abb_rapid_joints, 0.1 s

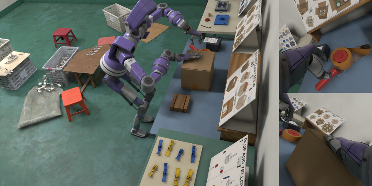R joints 95 39 -73 128 20 -67 62, 520 7 145, 37 20 -91, 80 43 42, 30, tips 55 104 74, 27 144 97, 4 153 101, -18 145 97. L joints 128 76 -102 122 49 -74 82, 511 344 119, 4 0 -100, -88 -48 -3, 45, tips 15 -17 124, 21 -77 125, 4 -78 125, -13 -77 122. Torso joints 338. Base. Camera 844 -1533 1326, -34 66 -67, 93 34 -14
T_ROB_R: MoveAbsJ [94.9,39.4,-73.4,128.4,19.7,-67.0,61.9], vmax, fine, tool0;
T_ROB_R: g_MoveTo 29.5;
T_ROB_R: Set_thumb [55.3,104.1,74.2];
T_ROB_R: Set_index [26.7,143.9,96.5];
T_ROB_R: Set_middle [4.4,153.4,101.3];
T_ROB_R: Set_ring [-18.0,145.1,96.7];
T_ROB_L: MoveAbsJ [127.8,76.5,-102.2,121.6,48.6,-73.7,82.0], vmax, fine, tool0;
T_ROB_L: g_MoveTo 45.0;
T_ROB_L: Set_thumb [15.0,-17.4,124.3];
T_ROB_L: Set_index [21.2,-77.0,125.4];
T_ROB_L: Set_middle [4.1,-77.8,125.2];
T_ROB_L: Set_ring [-12.5,-76.7,121.6];
Set_torso [337.9];
Set_base [0.0,0.0,0.0];

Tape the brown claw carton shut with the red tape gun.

T_ROB_R: MoveAbsJ [95.2,39.3,-73.5,128.0,20.9,-67.2,61.5], vmax, fine, tool0;
T_ROB_R: g_MoveTo 26.9;
T_ROB_R: Set_thumb [55.5,103.5,74.3];
T_ROB_R: Set_index [26.7,141.9,98.5];
T_ROB_R: Set_middle [4.4,149.3,106.4];
T_ROB_R: Set_ring [-18.0,144.5,97.2];
T_ROB_L: MoveAbsJ [123.8,78.0,-103.5,120.6,45.5,-75.1,88.5], vmax, fine, tool0;
T_ROB_L: g_MoveTo 35.3;
T_ROB_L: Set_thumb [16.0,-27.4,123.3];
T_ROB_L: Set_index [21.2,-72.0,125.4];
T_ROB_L: Set_middle [4.1,-75.1,125.2];
T_ROB_L: Set_ring [-12.5,-74.6,121.6];
Set_base [0.0,-0.1,0.0];
